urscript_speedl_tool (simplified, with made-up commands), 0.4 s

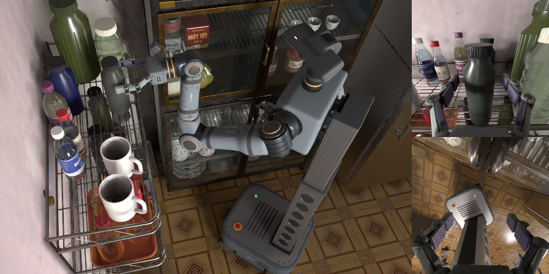R 367 1576 1174, 0 100 0, 83 0 55, 106. L -233 829 808, -97 7 -23, -23 0 97, 88. Camera 2326, 3 81 58, 100 -4 0

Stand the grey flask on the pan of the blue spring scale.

right: speedl(in_tool([0.000, 0.000, 0.001, 0.00, 0.00, 0.00]), a=5)
right: rq_move(0)
left: speedl(in_tool([0.001, 0.002, 0.005, 0.00, 0.01, 0.01]), a=5)
left: rq_move(163)
